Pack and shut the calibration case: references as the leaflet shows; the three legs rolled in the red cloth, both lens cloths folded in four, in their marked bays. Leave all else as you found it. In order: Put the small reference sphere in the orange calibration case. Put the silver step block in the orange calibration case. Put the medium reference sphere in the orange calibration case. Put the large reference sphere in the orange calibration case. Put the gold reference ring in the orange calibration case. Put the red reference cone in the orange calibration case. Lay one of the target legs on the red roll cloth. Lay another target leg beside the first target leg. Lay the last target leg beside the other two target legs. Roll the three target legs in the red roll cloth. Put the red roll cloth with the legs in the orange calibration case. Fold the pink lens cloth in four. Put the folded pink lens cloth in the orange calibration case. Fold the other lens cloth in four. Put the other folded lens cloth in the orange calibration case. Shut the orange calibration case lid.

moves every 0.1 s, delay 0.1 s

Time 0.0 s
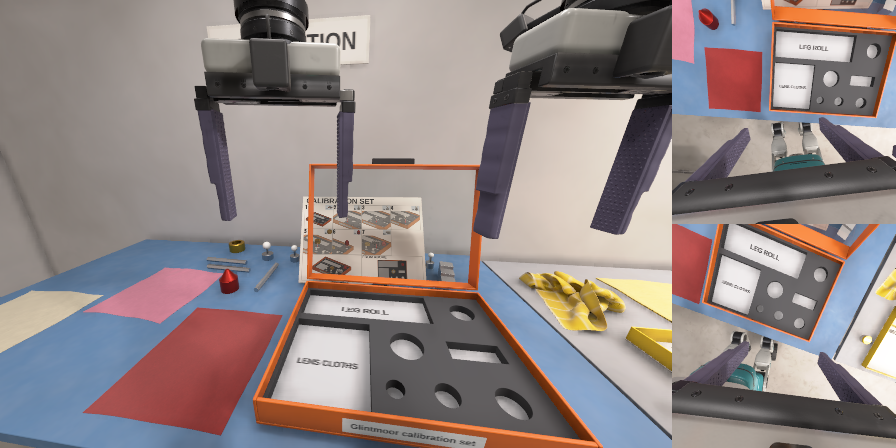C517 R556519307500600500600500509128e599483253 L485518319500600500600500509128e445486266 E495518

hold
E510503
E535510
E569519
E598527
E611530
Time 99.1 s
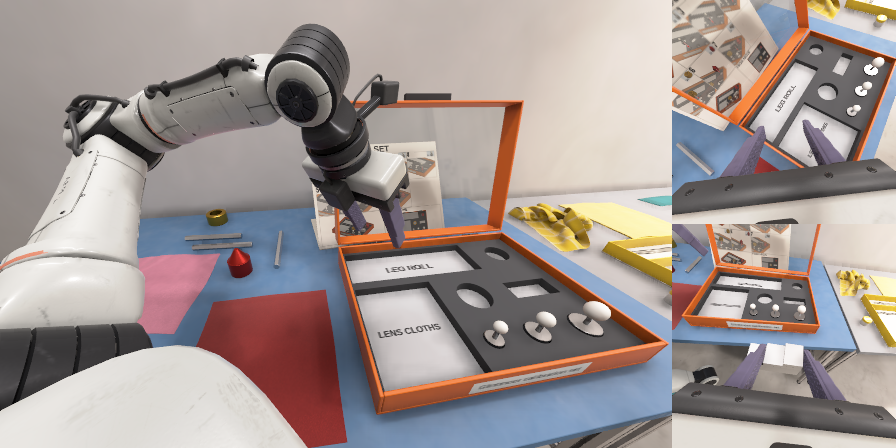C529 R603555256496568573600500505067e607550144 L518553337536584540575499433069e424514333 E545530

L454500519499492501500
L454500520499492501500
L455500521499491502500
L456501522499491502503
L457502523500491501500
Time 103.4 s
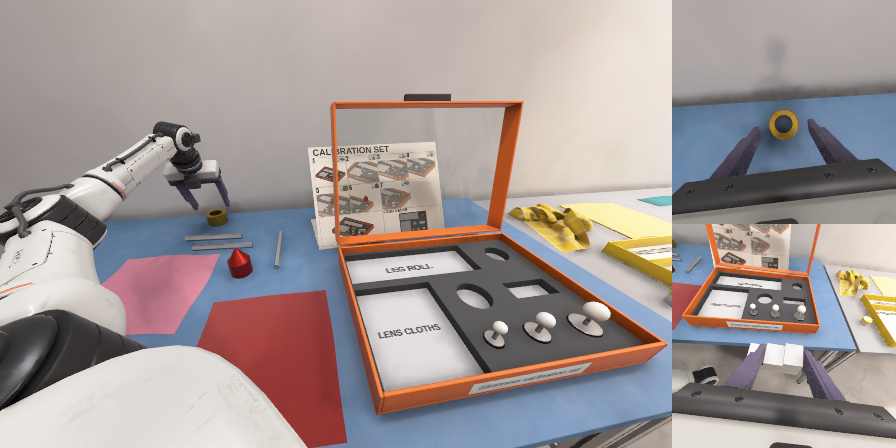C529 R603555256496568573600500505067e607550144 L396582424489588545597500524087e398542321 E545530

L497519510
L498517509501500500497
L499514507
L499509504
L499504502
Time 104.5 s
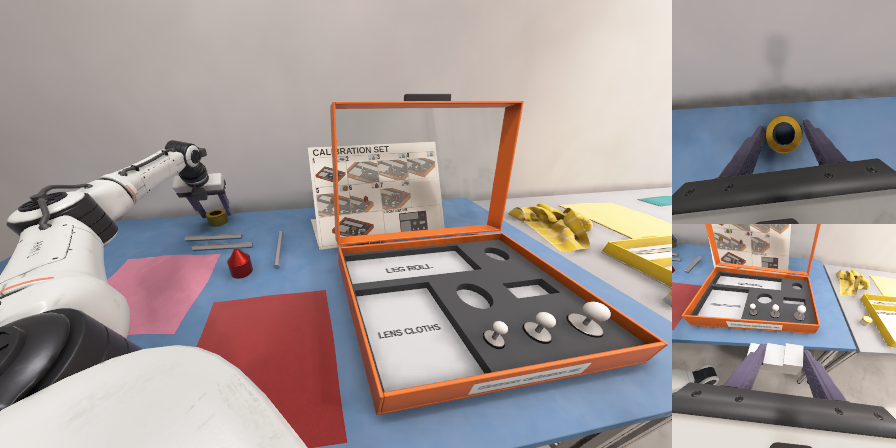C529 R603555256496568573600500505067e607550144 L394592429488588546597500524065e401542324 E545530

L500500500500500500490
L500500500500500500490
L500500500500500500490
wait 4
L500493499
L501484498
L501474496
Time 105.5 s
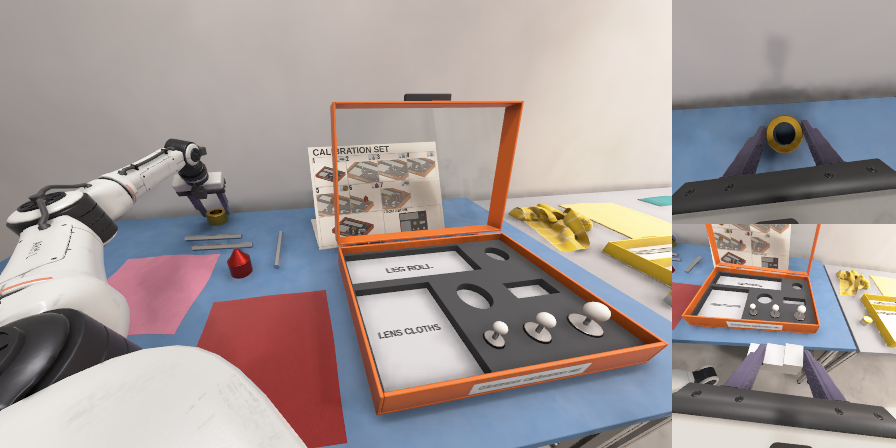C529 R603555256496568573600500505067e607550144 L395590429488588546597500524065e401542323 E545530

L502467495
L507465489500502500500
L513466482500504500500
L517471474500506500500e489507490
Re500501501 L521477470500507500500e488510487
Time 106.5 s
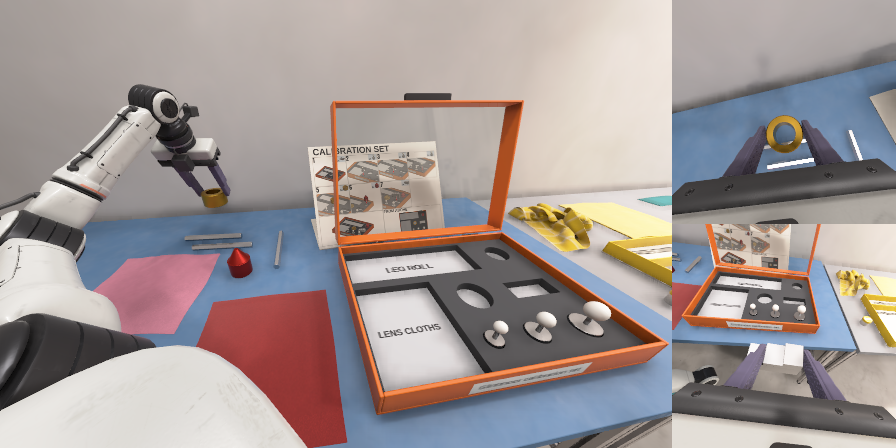C529 R603555256496568573600500505067e607550144 L412562405498588548600500505065e393546315 E545530

L529486468499509499500
L530488469499509499500
L532491470499509500500e500505499
L534493471500510500500e501504501
L536494472500510500500e501501501
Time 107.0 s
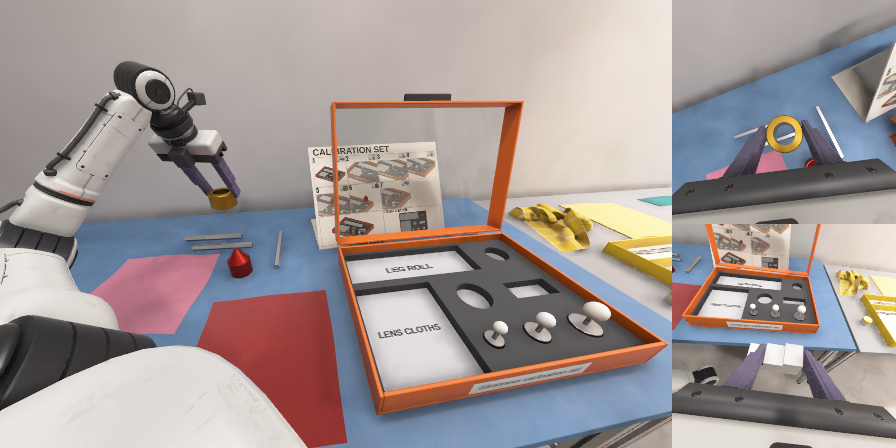C529 R603555256496568573600500505067e607550144 L428556388505588547599501488065e392548313 E545530

L537496473499510499500e502499503
L538497473499510499500e503497505
L538499474499509500500
L539499475499509500500
L539500475499510499500
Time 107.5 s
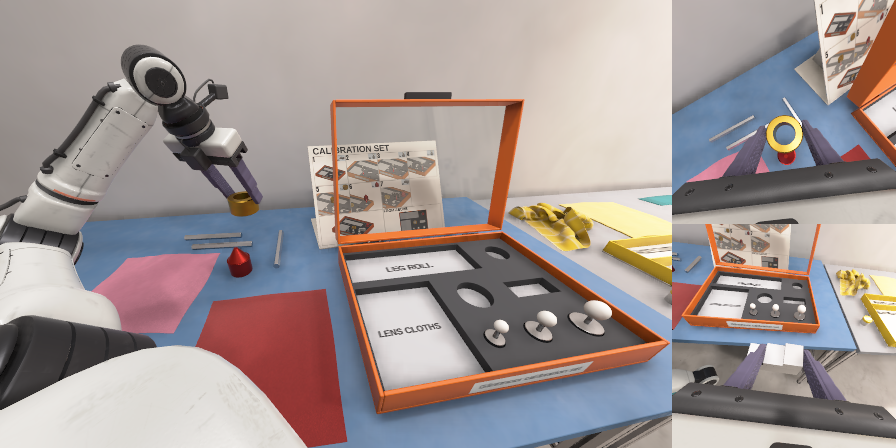C529 R603554256496568573600500505067e607550144 L448553374513588546596501471065e393546315 E545530

L539501475499510499500
L539500476499510500500
L539500476500510500500
L538500475500510499500
L538500476499509499500
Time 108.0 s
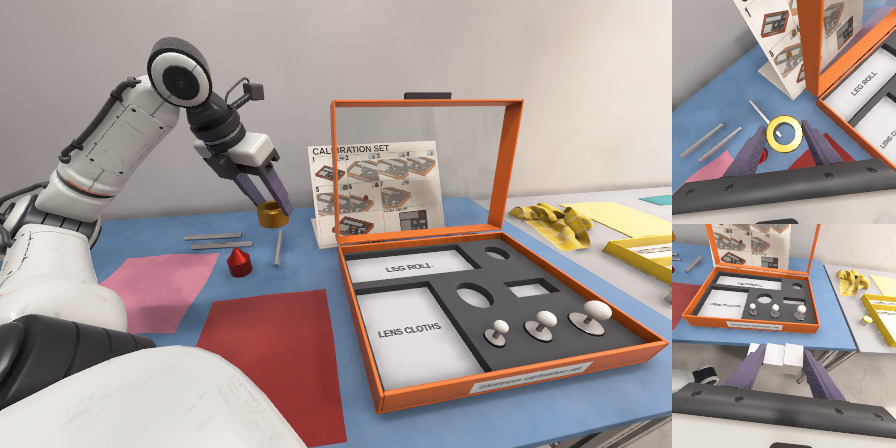C529 R603554256496568573600500505067e607550144 L470553361521588543589501454065e397542320 E545530

L539500477499509500500
L540501478500509500500
L539501479500508499500e519483513
L539502481500508499500
L540502483500507500500
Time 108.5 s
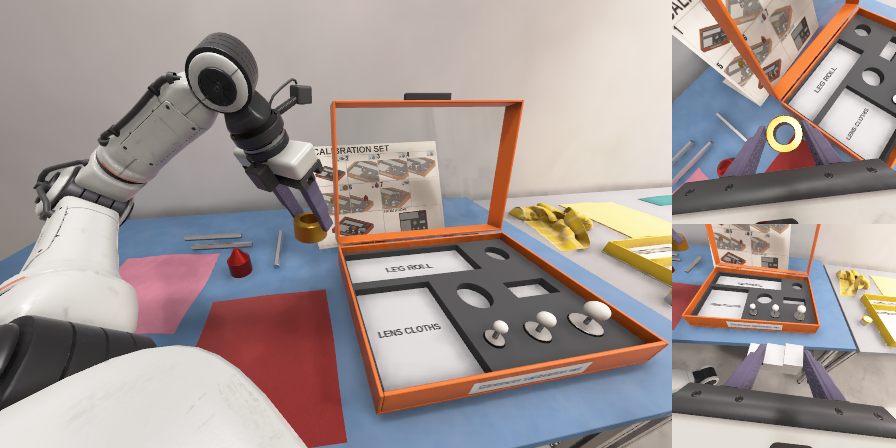C529 R603555256496568573600500505067e607550144 L491554349528588538580500441065e407535329 E545530

L541505485499507500500
L542504487500506499500
L542505489500505499500
L542506491500505500500
L542507493500504500500
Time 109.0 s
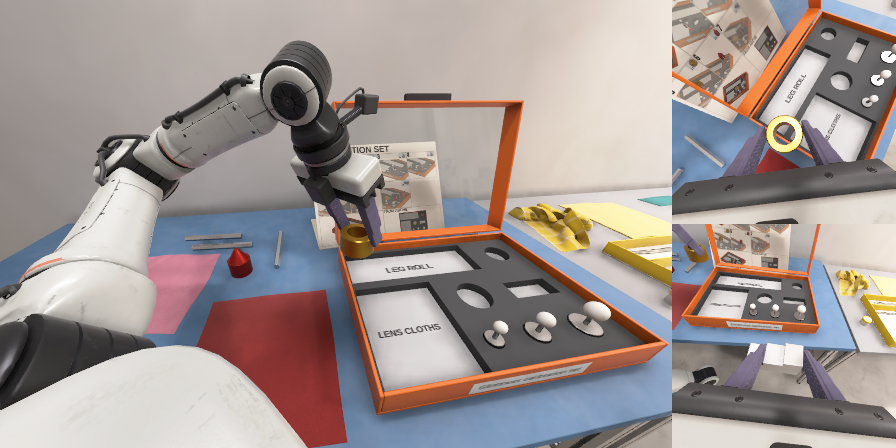C529 R603555256496568573600500505067e607550144 L515557341531589534573500432065e424526337 E545530

L542507493500504499500e535488507
L542507494500504499500
L542506495501503499500
L542507496501503499500
L542508496500503499500
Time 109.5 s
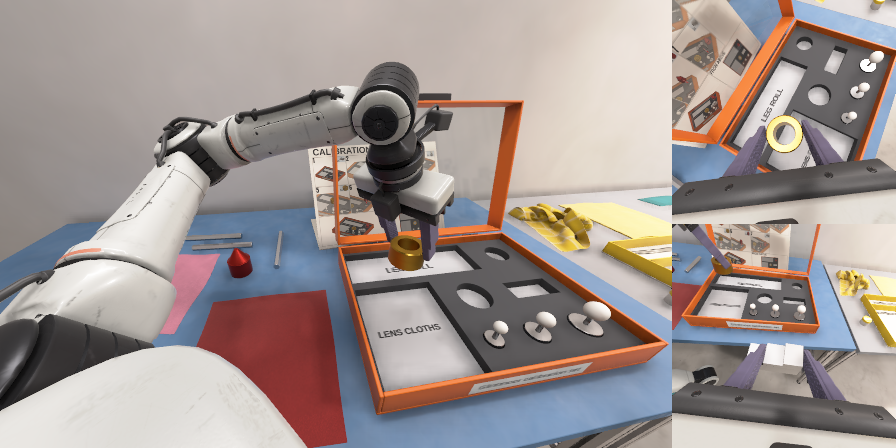C529 R603555256496568573600500505067e607550144 L538562338534589532568501427065e445520342 E545530

L542508496500503499500
L542509496500503499500
L541511496500503499500e534499496
L539515498501503499500
L536519500501502499500
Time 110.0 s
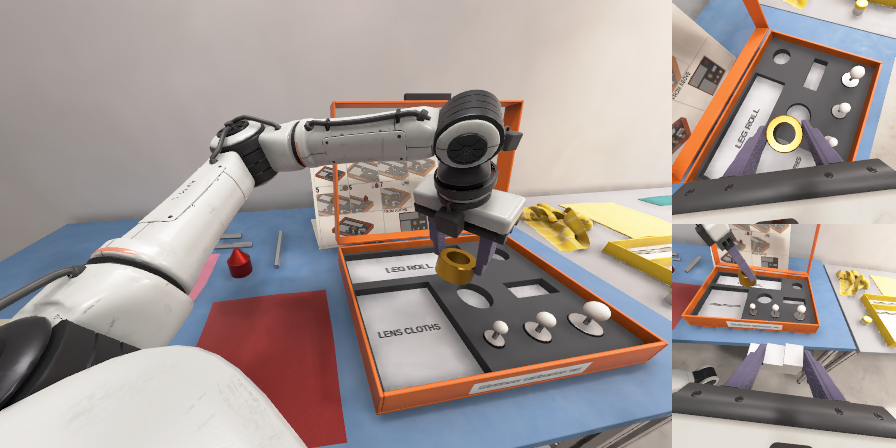C529 R603555256496568573600500505067e607550144 L562568335536589530564500423065e466520341 E545530

L528524502
L520526503
L514521503
L510515503
L505507502
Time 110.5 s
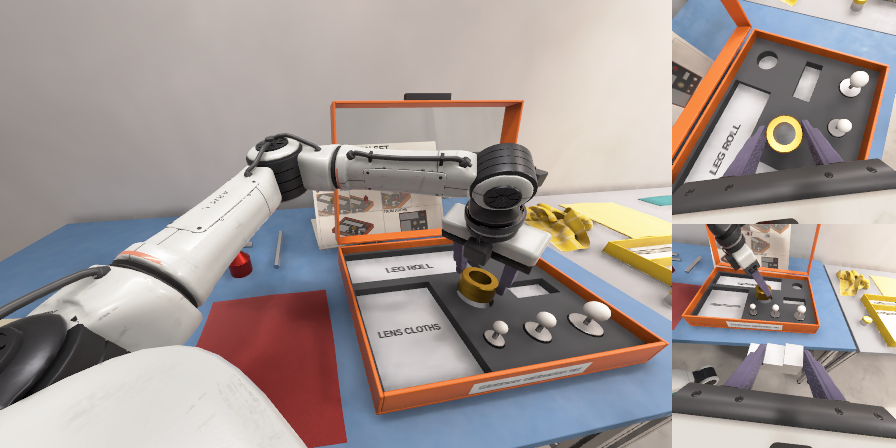C529 R603555256496568573600500505067e607550144 L574581336536588530563500423065e478525340 E545530

hold
hold
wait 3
L499498500
hold
hold
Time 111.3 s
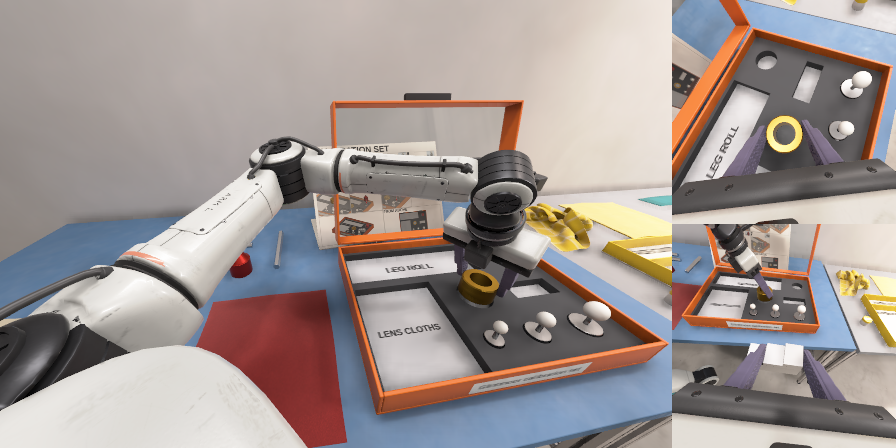C529 R603555256496568573600500505067e607550144 L575582336536588530563500423065e479526340 E545530

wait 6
L499500499
L499500498
L499501498
L499502499
L500503499
L500503500
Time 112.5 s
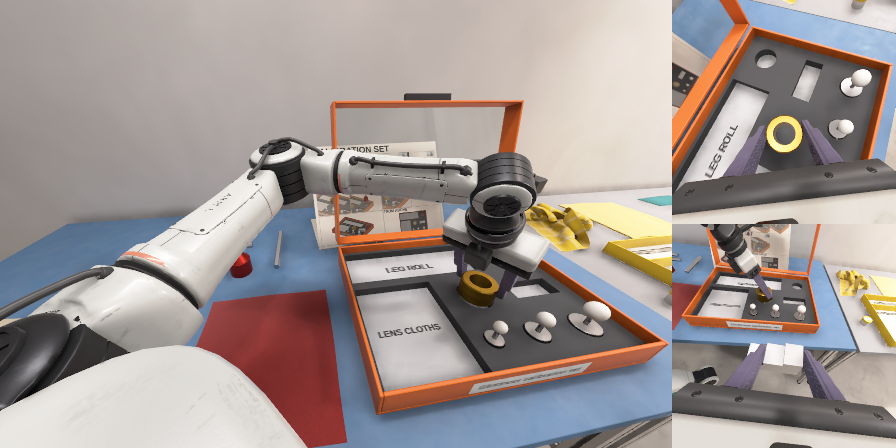C529 R603555256496568573600500505067e607550144 L575583336536588530563500423065e479527340 E545530

L500503500
L499503500
hold
hold
hold
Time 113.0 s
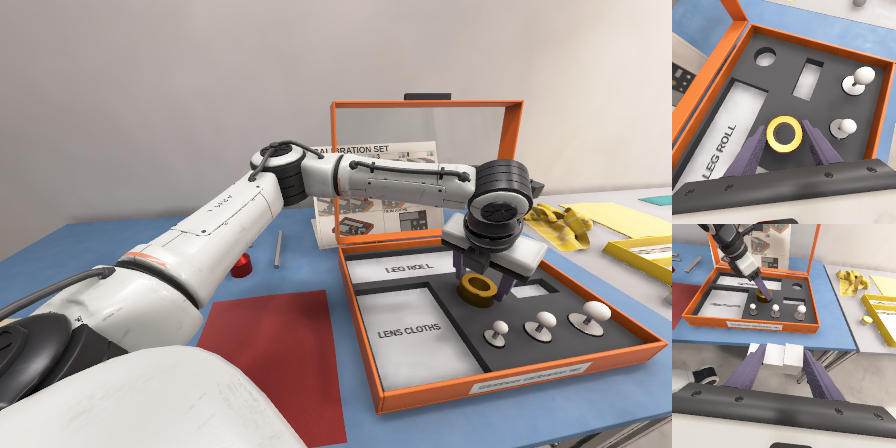C529 R603555256496568573600500505067e607550144 L575585336537588530563500423065e479528340 E545530

L500500499
L500501499
L499503500
L499505500
L499505500
L500504499
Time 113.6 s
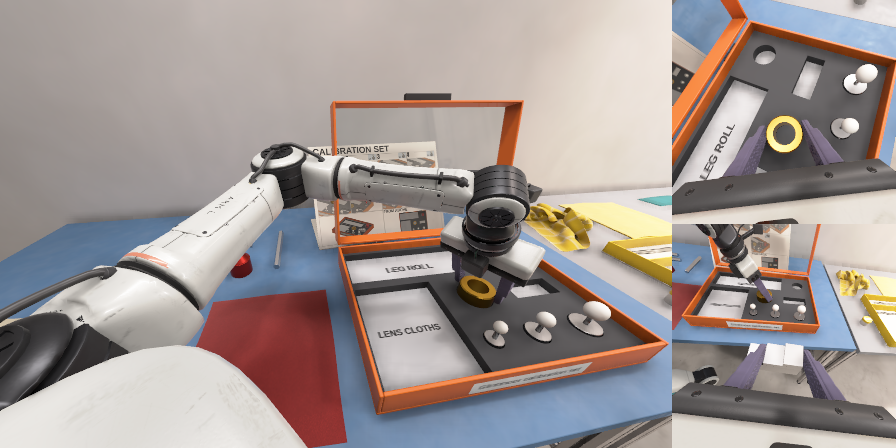C529 R603555256496568573600500505067e607550144 L575587336537588530563500423065e479529340 E545530

L500503499
L500503500
hold
L499500500
hold
hold
L500500500500500500515
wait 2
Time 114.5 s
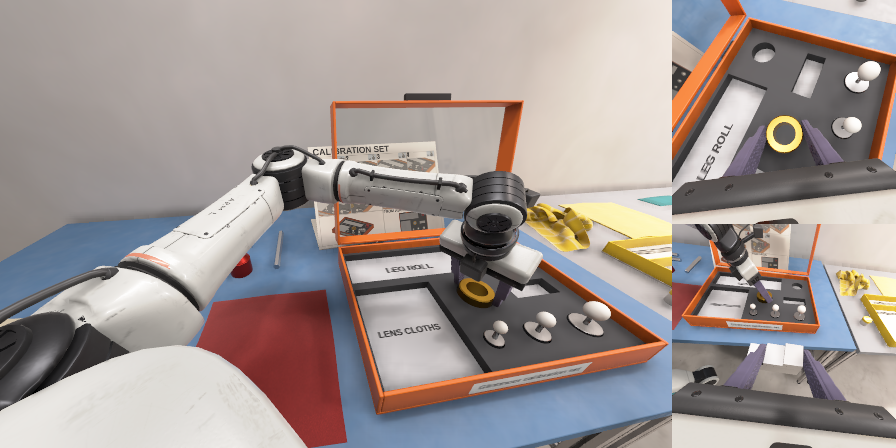C529 R603555256496568573600500505067e607550144 L575588336537588530563500422065e479529340 E545530

hold
hold
hold
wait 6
L499492499e499492499
L498482499
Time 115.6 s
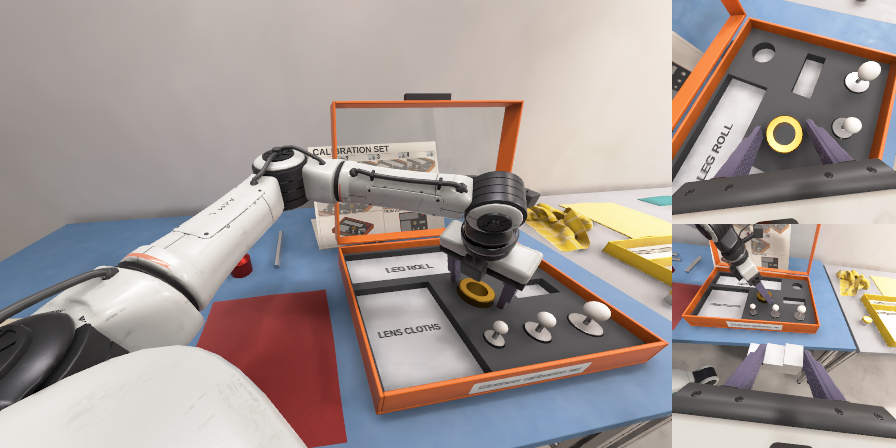C529 R603555256496568573600500505067e607550144 L575588336537588530563500422080e479530340 E545530

L498472498
L496467499
L486467501
L473469504
L464477506
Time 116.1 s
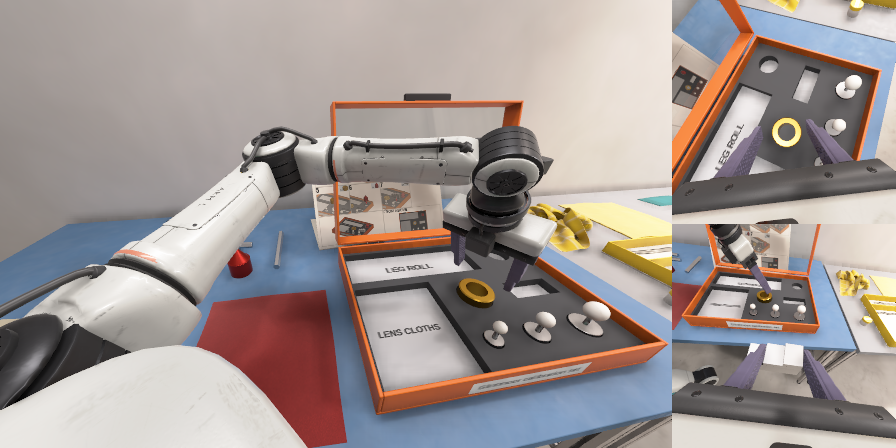C529 R603555256496568573600500505067e607550144 L572574336537588530563500422080e476523340 E545530

L458486508501500500500e459495506
L456490509501500499500
L455492508
L455494509500500500500
L454496510
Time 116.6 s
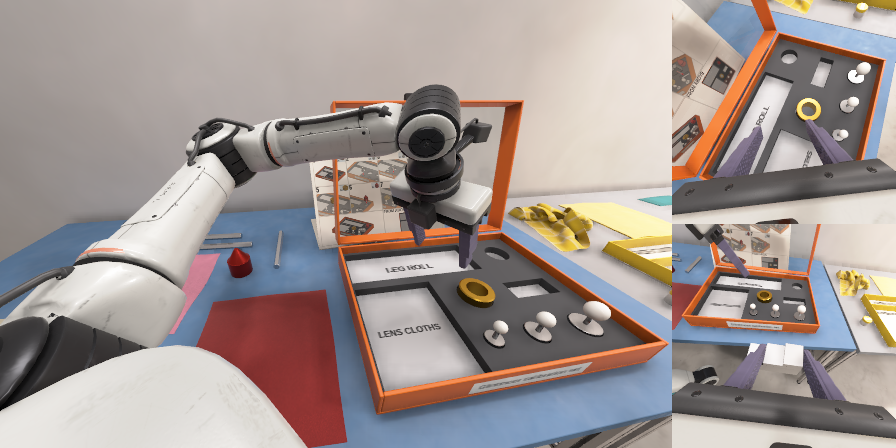C529 R603555256496568573600500505067e607550144 L549565340538587531563500422080e454521343 E545530

L454496510500500500500
L455496509501500500500
L455496509501500500500
L455496509
L454495509500500500500
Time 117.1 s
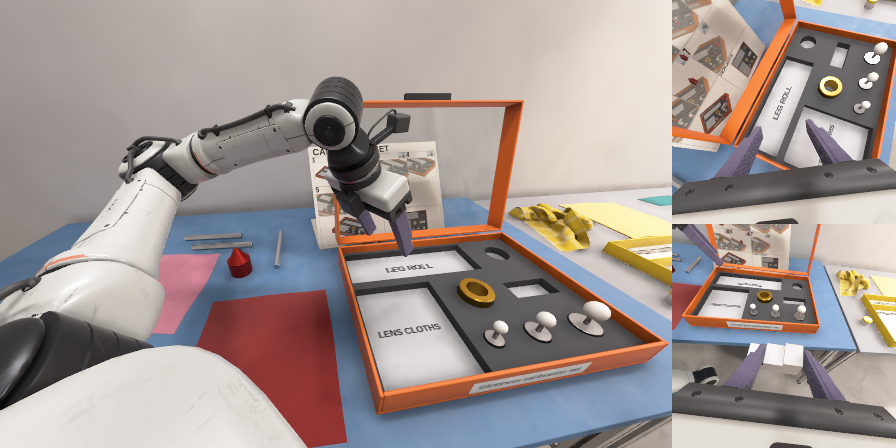C529 R603555256496568573600500505067e607550144 L524562345540586532563500422080e428528339 E545530

L454496509
L455497509501499500500
L455497509501499499500
L454498508
L454499507500500500497
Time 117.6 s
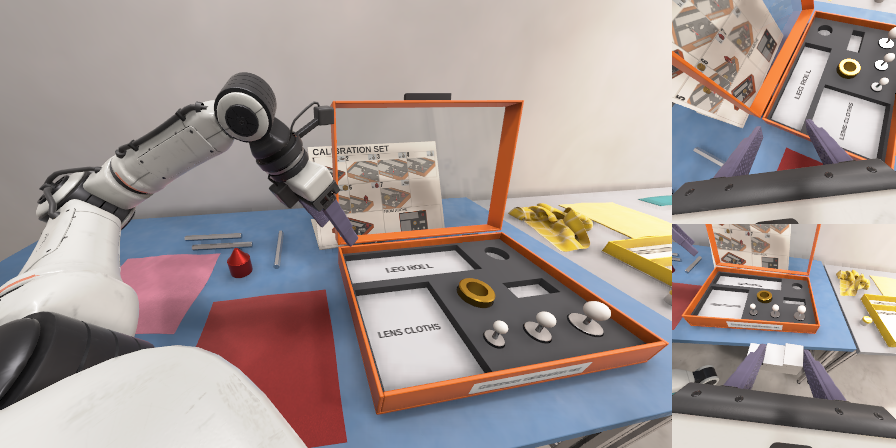C529 R603555256496568573600500505067e607550144 L499560350541585533563500422080e405537327 E545530

L455501507501501500497e473523469
L455502507
L454504506501500499500
L454505504
L455506503501500499500e486523467
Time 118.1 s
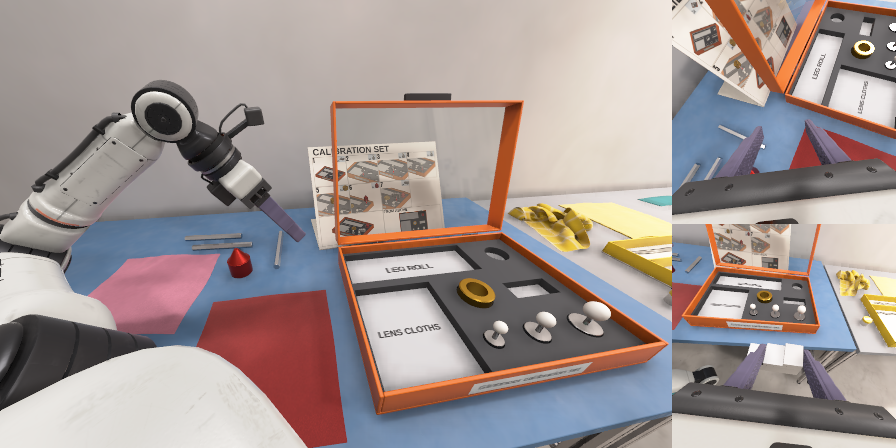C529 R603555256496568573600500505067e607550144 L474561353543584534562500422077e389550309 E545530

L455508503e490524469
L455509503501501499500e493522470
L455509503e491514467
L455509503501500500500e491508466
L456510503501500500500
